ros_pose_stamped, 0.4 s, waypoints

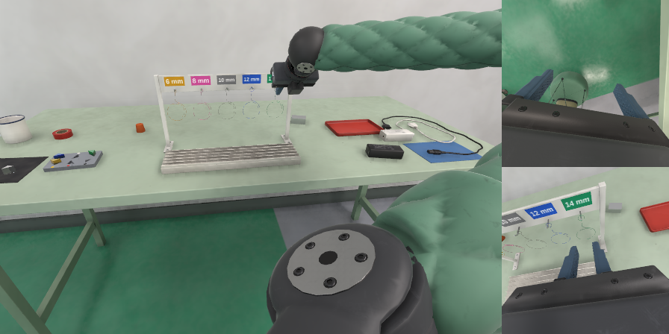R 359 -797 216, 47 -65 -60, -81 -59 0, 26. L 677 -73 162, 0 0 -100, 0 -100 0, 110. Camera 98 -84 407, 40 -76 -51, -89 -46 0
right_pose: {position: {x: 0.3591, y: -0.7969, z: 0.2157}, orientation: {x: 0.796, y: -0.407, z: 0.400, w: 0.204}}
right_gripper: {position: 0.0263}
left_pose: {position: {x: 0.6772, y: -0.0732, z: 0.1620}, orientation: {x: -1.000, y: 0.000, z: 0.001, w: 0.001}}
left_gripper: {position: 0.1100}

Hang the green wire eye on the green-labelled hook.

finished: true
